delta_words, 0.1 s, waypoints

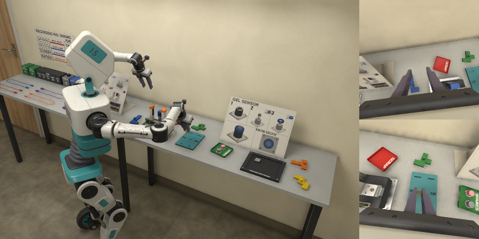R 68 1088 1697, 24 87 43, 88 0 -48, 15. L -205 908 1966, 21 90 38, 88 0 -48, 49. Base. Camera 1178, 1 51 86, 100 -2 0

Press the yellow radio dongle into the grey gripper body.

R left 60 up 35 near 15 tipaway 0 close 15 L near 1 tipaway 0 B500500500
